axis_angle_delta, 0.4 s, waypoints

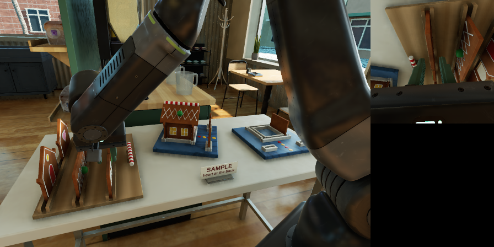R 540 261 110, 39 -15 -91, 35 94 0, 26. Base. Camera 44 390 429, 71 -57 -41, -61 -79 4

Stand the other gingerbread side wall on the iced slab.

position: -0.1 -0.1 -3.9; rotation: 0.34 -0.44 0.83 0.8
base: 0.0 0.0 0.0
